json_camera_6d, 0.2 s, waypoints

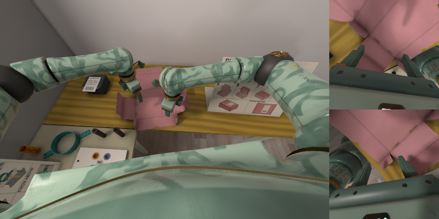R 31 -8 545, 1 42 91, 40 -83 38, 70. L -157 -82 581, 0 48 88, 63 68 -37, 95. Base. Head -8 62. Camera 1378, 0 -47 -88
{"right": {"position": [0.031, -0.008, 0.545], "rotation": [-0.917, -0.358, 0.177, 0.399, -0.834, 0.381], "gripper": 0.070}, "left": {"position": [-0.157, -0.082, 0.581], "rotation": [0.775, -0.557, 0.299, 0.632, 0.681, -0.369], "gripper": 0.095}, "base": [0.000, 0.000, 0.000], "head": [-0.141, 1.081]}

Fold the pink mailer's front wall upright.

{"right": {"position": [0.015, 0.006, 0.551], "rotation": [-0.970, -0.219, 0.104, 0.243, -0.881, 0.407], "gripper": 0.070}, "left": {"position": [-0.151, -0.076, 0.595], "rotation": [0.864, -0.445, 0.235, 0.503, 0.763, -0.405], "gripper": 0.095}, "base": [0.000, 0.000, 0.000], "head": [-0.141, 1.081]}
